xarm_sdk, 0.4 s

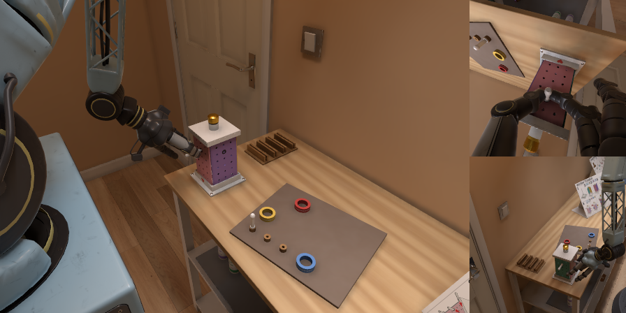R 485 398 961, 66 -20 -73, -3 96 -29, 4, tips 0 -15 175, 30 94 176, 0 12 177, -30 94 176. Base. Camera 158 -308 1474, 46 68 -57, 81 -58 -3
arm.set_servo_cartesian([485.0, 398.5, 961.1, -157.9, 38.3, -163.9])
arm.set_gripper_position(20)
arm.move_thumb(0.0, -15.0, 175.2)
arm.move_index(30.3, 94.3, 176.3)
arm.move_middle(0.0, 12.0, 177.3)
arm.move_ring(-30.3, 94.2, 175.9)
base.move(0.0, 0.0, 0.0)

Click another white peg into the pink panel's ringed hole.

arm.set_servo_cartesian([492.3, 397.8, 961.0, -158.0, 38.4, -163.9])
arm.set_gripper_position(0)
arm.move_thumb(0.0, -1.7, 169.4)
arm.move_middle(0.0, -9.4, 166.9)
base.move(0.0, 0.1, 0.0)
